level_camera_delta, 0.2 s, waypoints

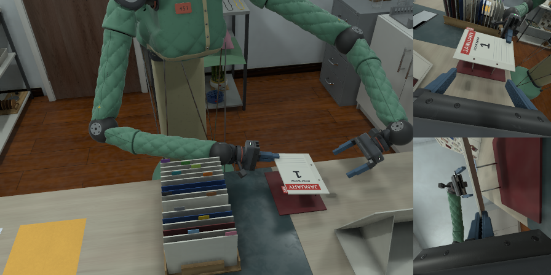R 228 910 1029, 99 15 3, -15 99 -2, 3. L 455 885 964, -84 54 -10, -12 0 99, 110. Base. Camera 1012, -2 62 79, 100 3 0

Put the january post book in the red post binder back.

R500526500499499501497 L499500500500500500500 B499500500
